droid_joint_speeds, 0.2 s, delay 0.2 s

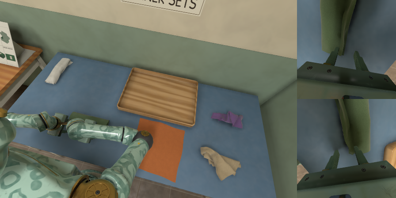R joints 63 17 -87 123 87 -131 56, 351 -20 46, 27 0 -96, 96 0 27, 47. L joints 44 39 -69 137 79 -130 37, 346 142 41, 28 0 -96, -96 0 -28, 47. Torso joints 287. Base. Camera 136 -342 874, 53 8 -85, 24 -97 5

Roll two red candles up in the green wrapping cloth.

[0.22, 0.02, 0.18, -0.19, 0.48, 0.05, -0.02, 0.57, 0.19, 0.00, 0.24, -0.21, 0.48, 0.10, -0.21, 0.46, -0.005, 0.000, 0.000, 0.00]
